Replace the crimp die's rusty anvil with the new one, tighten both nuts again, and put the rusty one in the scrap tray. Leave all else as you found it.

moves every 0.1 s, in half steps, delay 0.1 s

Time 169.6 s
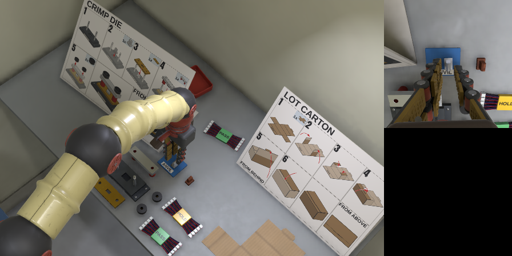C559 R515915474500600500573500432020e470782402

R498526498
R498520498502502500480
R498514498
R500508498
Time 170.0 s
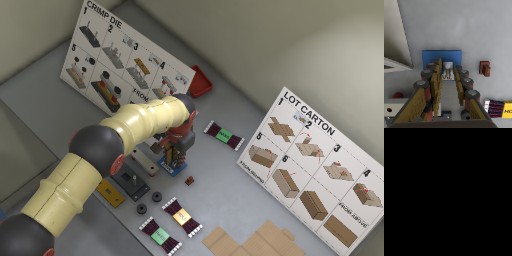C559 R515921474499600500573500431020e471786403

R500502500
hold
hold
hold
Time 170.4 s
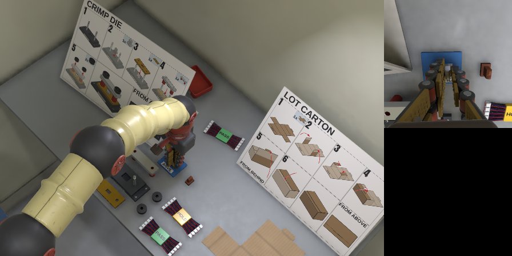C559 R515922474499600500573501431008e471787404

hold
hold
hold
R498488498500496498500
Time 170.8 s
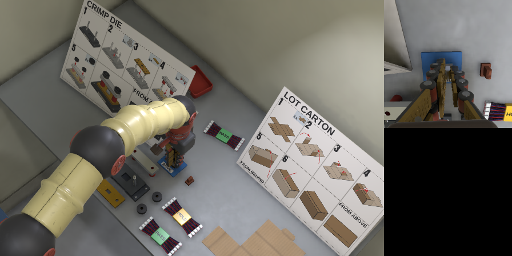C559 R515922474500600500573501431007e471787404

R496478498500492498500
R490466495500478500500
R480460493500462500500
R465458487500446500500
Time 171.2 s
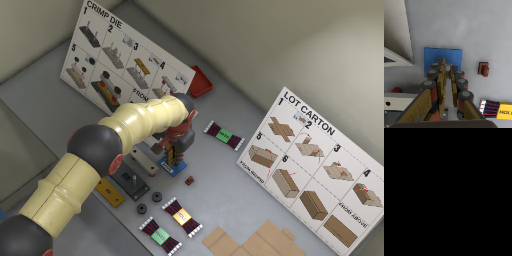C559 R514918473500600500580500440007e470784402

R449462482498436500500
R437472477498432500500
R434482477498430502500
R432490475500430502500
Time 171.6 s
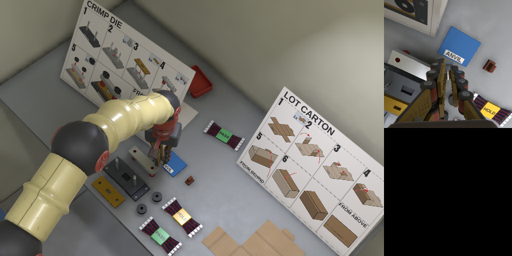C559 R503911470501600500598499482007e464776399

R434494475500430502500
R434498475500430500500
R436502475500430500500
R439508478500436500500
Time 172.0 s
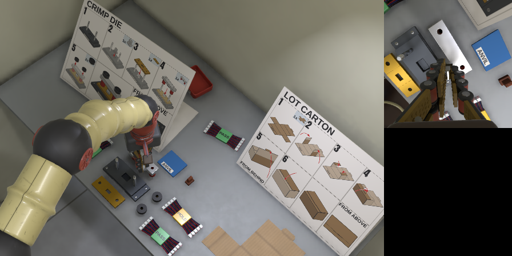C559 R489911465500600500595499532007e457770396

R447512480498442502500
R461518485500452502500
R477520490500464502500
R488516493500480500500
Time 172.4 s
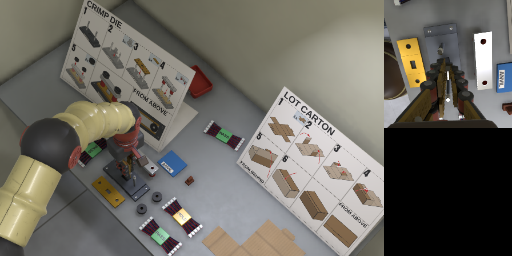C559 R480915462500600500575500566007e452768396

R496510498500490500500
R498504498
hold
hold
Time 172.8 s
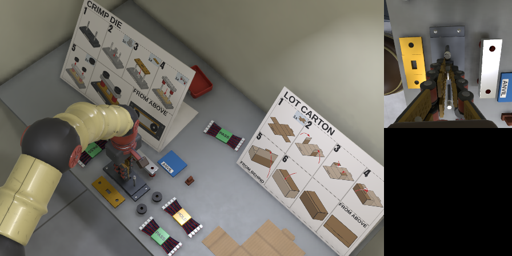C559 R479918462500600500570500571007e452770397

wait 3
R502498498
hold
R502496498
hold
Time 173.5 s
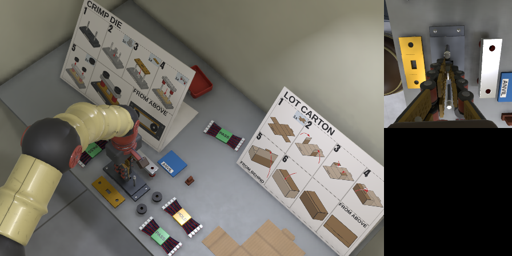C559 R479918462500600500570500571007e452770397

hold
R500500498
R500504498500502500500
R500508498
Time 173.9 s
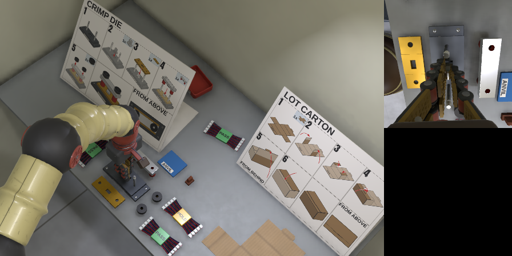C559 R479918462500600500570500571007e452770397

R500506498
R500506498
R500506498
R500506498
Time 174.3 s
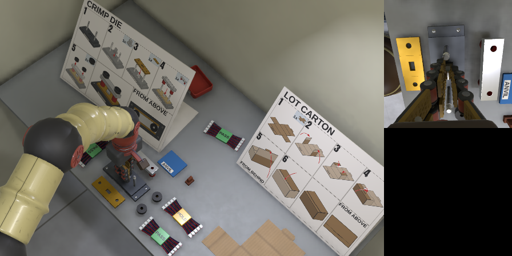C559 R479920462500600500571500571007e452771398

R500504498
R500502498
Re498512498
hold
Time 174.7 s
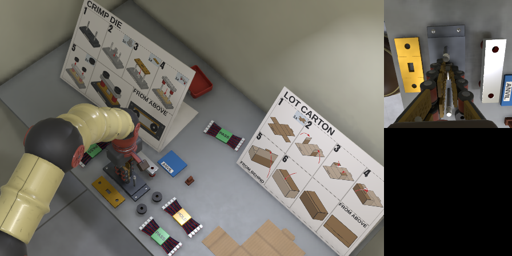C559 R479921462500600500571500571007e452772398

hold
R500498498500500500513
hold
hold
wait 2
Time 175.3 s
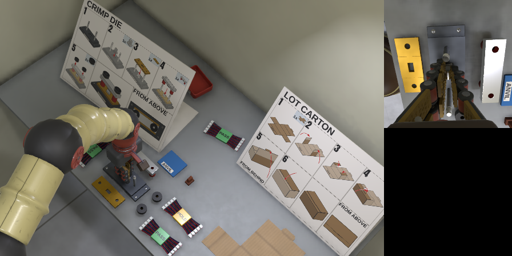C559 R479921462500600500571500571007e452773398

hold
hold
hold
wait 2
R500488498
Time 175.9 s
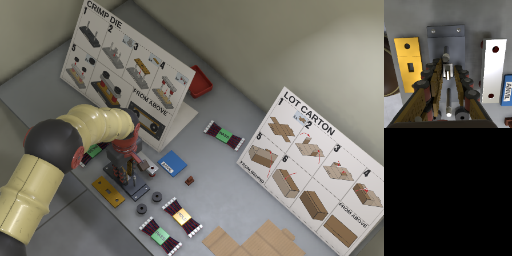C559 R479921462500600500571500571020e452773398

R500478498
R500468498502504500500
R496466498500510500511
R488468497500528500500
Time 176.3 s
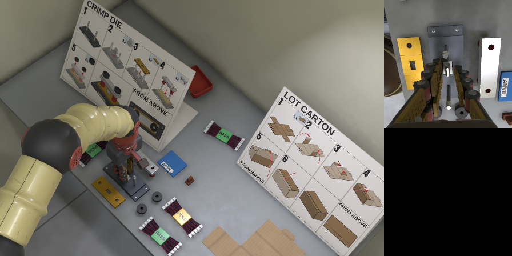C559 R479917462500600501572500569020e452771396

R480474499500546500529
R476482498500554500500
R472488496500552500540
R472492494500550500540
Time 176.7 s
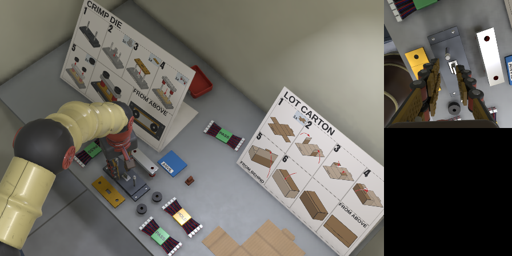C559 R475913462500600500590500543031e449767394

R471494490500550500540
R473498486500552502540
R475502484500552502540
R479504482500552500540
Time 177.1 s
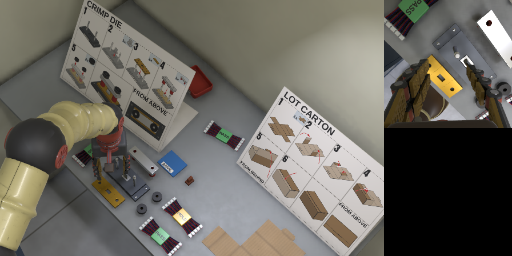C559 R469913460500600500600500507066e446765393

R484506479500550500540
R488510473500554500535
R494516469500558502500
R502520470500562500500
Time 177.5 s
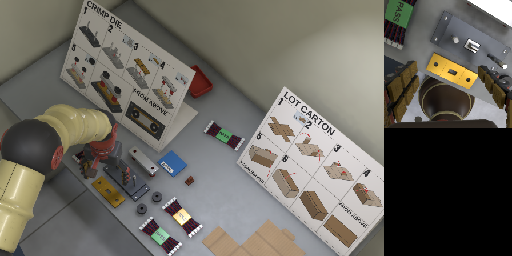C559 R466915456500600500595500469101e444764392

R508522473500564500500
R507520480500552500500
R505516490500538500500
R500508494500520500500
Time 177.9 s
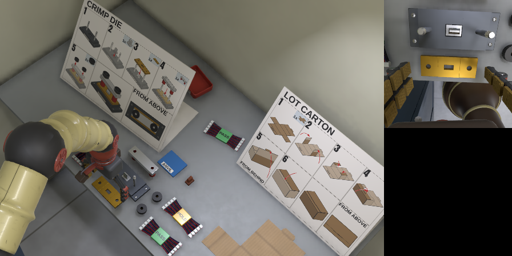C559 R467920451500600500575500434114e445766392

hold
hold
hold
R502508498
